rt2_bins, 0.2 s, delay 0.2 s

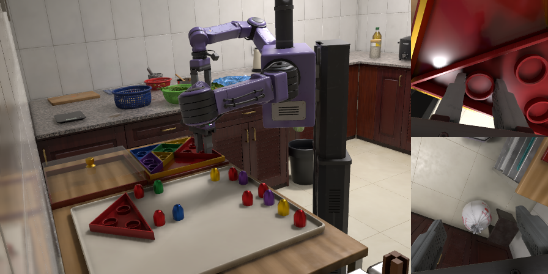R 400 -245 200, 0 0 -100, 36 93 0, 94. L 346 112 31, 0 0 -100, 77 -64 0, 37. Base. Camera 94 1388 502, 18 -93 -31, -98 -16 -8

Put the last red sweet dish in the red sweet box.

0 128 128 128 128 128 128 0 128 128 135 128 128 128 114 128 128 128
